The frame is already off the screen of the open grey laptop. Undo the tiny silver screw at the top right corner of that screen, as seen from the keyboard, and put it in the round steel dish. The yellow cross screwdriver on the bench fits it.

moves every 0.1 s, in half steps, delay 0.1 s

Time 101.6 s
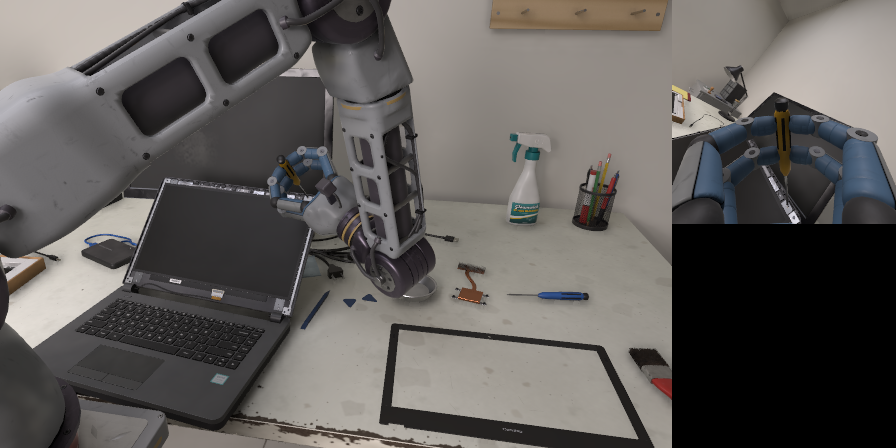C524 R481562443430464562568439541009t518487628i518512629m482512629r482489629e497497384

R504514511
R504514511
R502512510
R502508507
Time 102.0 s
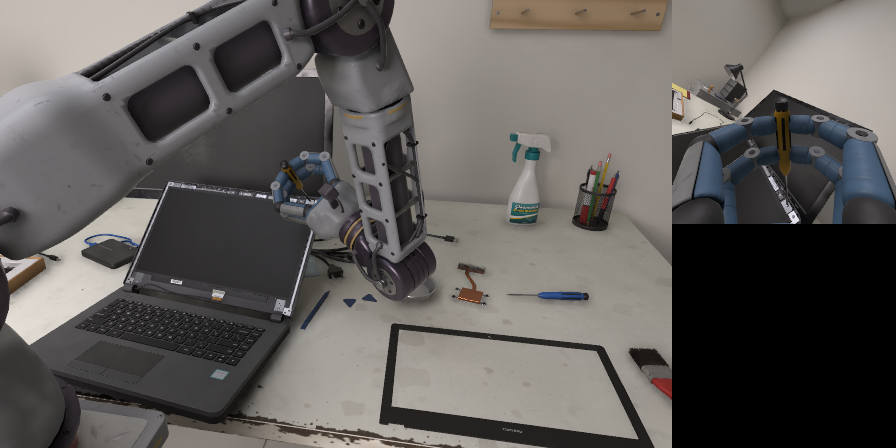C524 R481565446430464562568439541009t518487628i518512629m482512629r482489629e498500386

hold
hold
hold
R500500500496490492500
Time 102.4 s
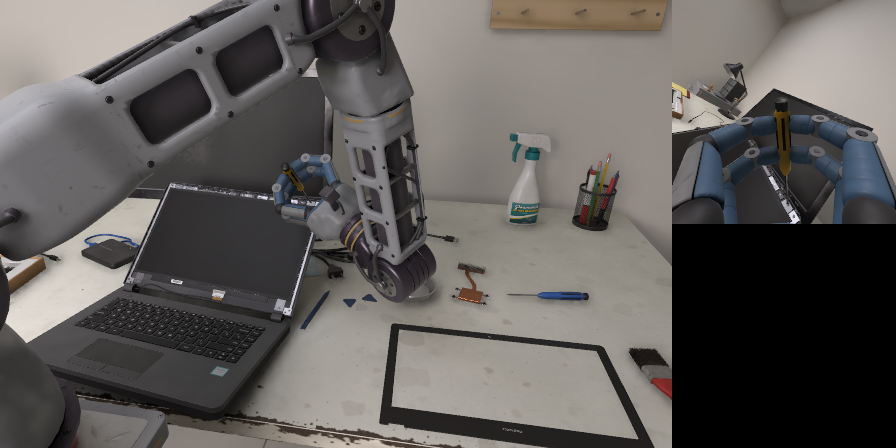C524 R482566446431464562568439541009t518487628i518512629m482512629r482489629e498501387

R500500500494480482500
R502500501490468471500
R502502501485460462500
R502500501485454456500
